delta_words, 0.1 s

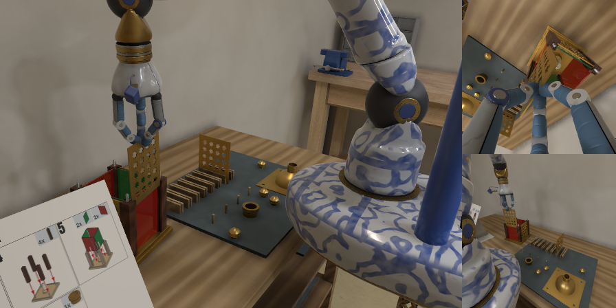R -151 285 726, 4 100 6, -92 1 39, 0, tips 0 -8 146, 5 4 145, -5 4 146. Base. Camera 542, 2 39 92, 100 -6 0

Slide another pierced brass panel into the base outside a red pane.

R right 2 down 5 away 3 tipnear 1 tipleft 1 open 25t500522485i475484479m525484478 B500500500
